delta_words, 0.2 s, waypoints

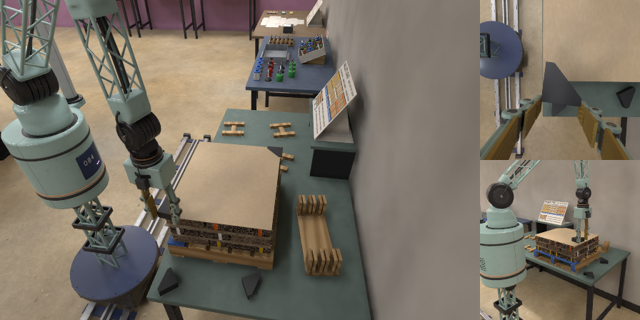R -274 748 643, 1 100 -1, 95 -2 -30, 71. Base. Camera 1055, -2 63 78, 100 3 0

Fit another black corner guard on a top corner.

R left 12 down 14 away 22 tipaway 1 ccw 7 tipleft 1 close 10 B500500500
